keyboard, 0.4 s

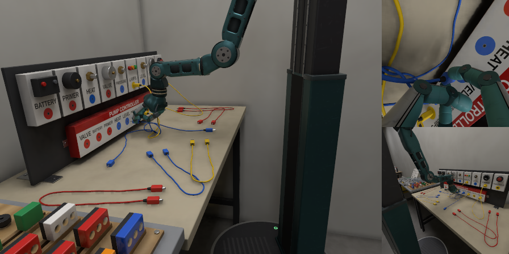R -236 309 1098, -68 70 21, -67 -71 19, 23, tips 0 27 114, 12 7 150, -16 9 152. Base. Camera 372, -1 30 95, 100 5 0

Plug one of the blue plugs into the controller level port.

> a13 r1 w4 x15
